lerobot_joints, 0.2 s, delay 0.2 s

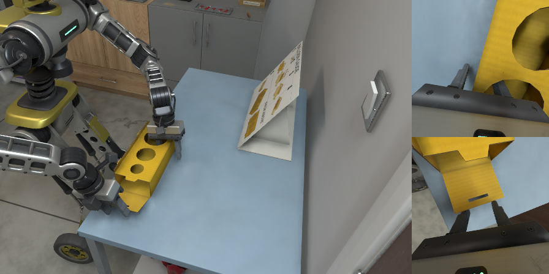R joints 18 94 -46 114 -100 43 -58, 367 -409 832, 32 12 -94, 94 -15 30, 50. L joints 59 -12 -72 63 47 -82 152, 459 -155 820, 18 -19 -97, -98 8 -19, 50. Torso joints 395. Base. Camera 637 -871 1537, -7 76 -65, 99 14 6
{"right_j1.pos": 17.8, "right_j2.pos": 94.2, "right_j3.pos": -45.6, "right_j4.pos": 114.3, "right_j5.pos": -99.6, "right_j6.pos": 43.4, "right_j7.pos": -57.6, "right_grip.pos": 46, "left_j1.pos": 59.1, "left_j2.pos": -11.6, "left_j3.pos": -72.0, "left_j4.pos": 62.7, "left_j5.pos": 46.7, "left_j6.pos": -81.5, "left_j7.pos": 152.2, "left_grip.pos": 45, "t1.pos": 395.2, "forward.pos": 0.0, "left.pos": 0.0, "turn_left.pos": 0.0}

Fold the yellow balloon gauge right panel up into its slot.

{"right_j1.pos": 19.7, "right_j2.pos": 98.2, "right_j3.pos": -49.4, "right_j4.pos": 112.7, "right_j5.pos": -73.1, "right_j6.pos": 33.5, "right_j7.pos": -73.7, "right_grip.pos": 45, "left_j1.pos": 58.0, "left_j2.pos": -11.6, "left_j3.pos": -72.8, "left_j4.pos": 61.9, "left_j5.pos": 45.7, "left_j6.pos": -79.7, "left_j7.pos": 152.5, "left_grip.pos": 46, "t1.pos": 394.2, "forward.pos": -0.1, "left.pos": 0.0, "turn_left.pos": 0.0}
